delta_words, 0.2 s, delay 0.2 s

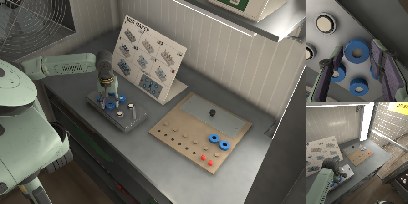R -201 1008 987, 0 100 0, -100 0 6, 50. Camera 1074, 0 71 70, 100 0 0

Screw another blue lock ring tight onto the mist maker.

R right 0 ccw 52
